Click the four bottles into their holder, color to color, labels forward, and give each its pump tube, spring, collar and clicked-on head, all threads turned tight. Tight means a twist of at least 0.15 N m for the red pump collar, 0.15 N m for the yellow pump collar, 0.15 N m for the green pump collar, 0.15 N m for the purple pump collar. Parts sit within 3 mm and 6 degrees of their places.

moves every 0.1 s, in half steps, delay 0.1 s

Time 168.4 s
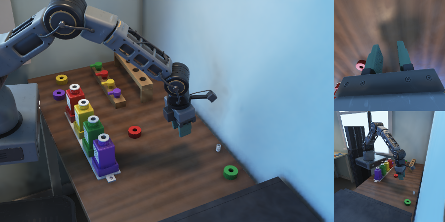C538 R530724509515599508545500411032e451635505

R596530504504500493500
R578528503502500494500
R558528502502500494500
R536526501
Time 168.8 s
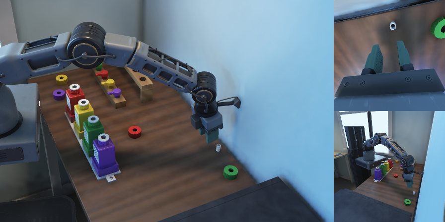C538 R547729509518598510545500411032e459651504

R518524500
R506516499
hold
hold
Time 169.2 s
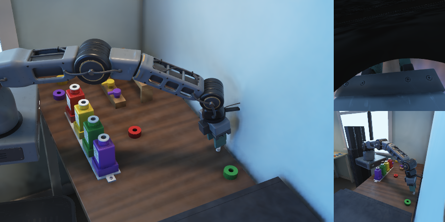C538 R552734510519598510545500411032e461661504

hold
R503512500
R503522500
R501530498
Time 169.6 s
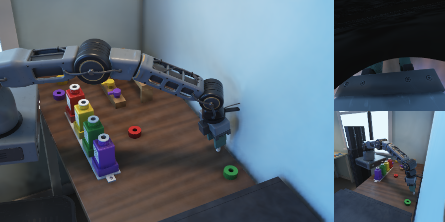C538 R552734510520597510546500411032e461662504

R501530498
R501524498
R500520500
hold
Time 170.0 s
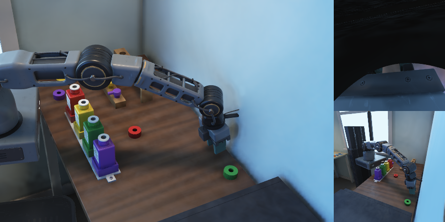C538 R553740509520597510546500411032e462666504

hold
R500502500500500500478
hold
hold
hold
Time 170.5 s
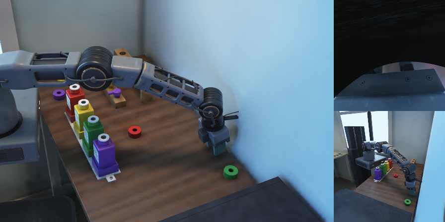C538 R553741509520597510545500411032e462667504

hold
hold
hold
hold
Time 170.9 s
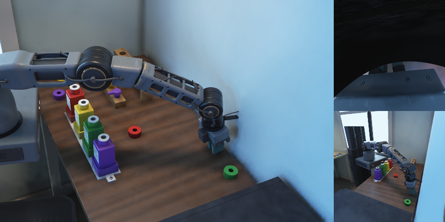C538 R553741509520597510545500411013e462667504

R502502501500500500497
R502502501500500500497
R500502500500500500497
R500502500500500500497
R500502500500500500506
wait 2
R497488500
